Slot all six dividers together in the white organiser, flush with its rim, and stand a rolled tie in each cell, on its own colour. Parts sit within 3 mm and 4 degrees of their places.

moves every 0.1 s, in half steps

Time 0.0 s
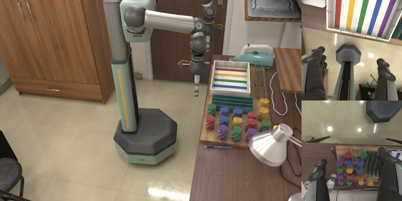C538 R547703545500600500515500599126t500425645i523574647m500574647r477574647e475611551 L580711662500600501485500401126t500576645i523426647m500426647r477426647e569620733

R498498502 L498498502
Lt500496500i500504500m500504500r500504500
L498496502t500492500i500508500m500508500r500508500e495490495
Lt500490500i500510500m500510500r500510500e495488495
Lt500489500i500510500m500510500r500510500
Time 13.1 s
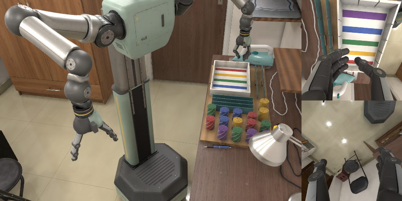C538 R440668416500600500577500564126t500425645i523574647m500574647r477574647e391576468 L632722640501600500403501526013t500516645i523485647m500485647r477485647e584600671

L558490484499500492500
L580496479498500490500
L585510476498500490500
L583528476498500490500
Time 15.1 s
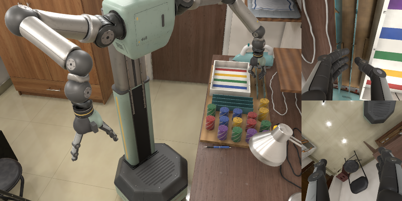C538 R440668416500600500577500564126t500425645i523574647m500574647r477574647e391576468 L658758632511599498404511526013t500516645i523485647m500485647r477485647e603628651

L498526502
L498514500
L498504500
hold
hold
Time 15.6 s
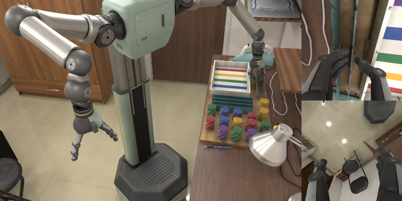C538 R440668416500600500577500564126t500425645i523574647m500574647r477574647e391576468 L658761632511599498404512526013t500516645i523485647m500485647r477485647e603631649

Lt500499500i500502500m500502500r500502500
Lt500495500i500506500m500506500r500506500
hold
Li500506500m500506500r500506500
Lt500495500i500506499m500506499r500506499
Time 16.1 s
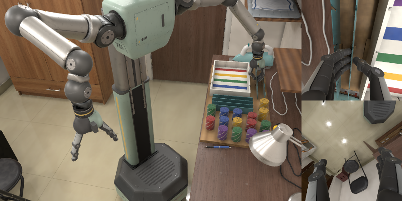C538 R440668416500600500577500564126t500425645i523574647m500574647r477574647e391576468 L658761632511599498404512526003t500512645i523491647m500491647r477491647e603631649

Li500506500m500506500r500506500
L498496502t500499500i500502500m500502500r500502500
L498482502t500491496i500504498m500504498r500504498
L496462501t500482490i500509495m500509495r500509495
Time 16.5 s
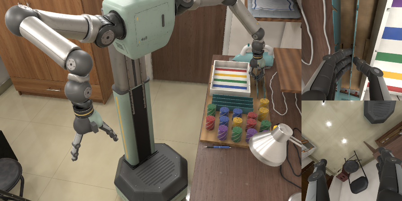C538 R440669416500600500577500564126t500425645i523574647m500574647r477574647e391576468 L658758632511599498404512526000t500510645i523494647m500494647r477494647e603630650

L487436504t500475485i500513493m500513493r500513493
L473422508
L444438515i500513494m500513494r500513494
L416468522
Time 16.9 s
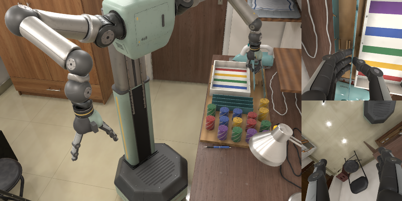C538 R440668416500600500577500564126t500425645i523574647m500574647r477574647e391576468 L650745635512599498404512526000t500509644i523494646m500494646r477494646e599617658

L401490526t500477487
L401498526e469458531
L401500526498500500500e468464530
L405498526
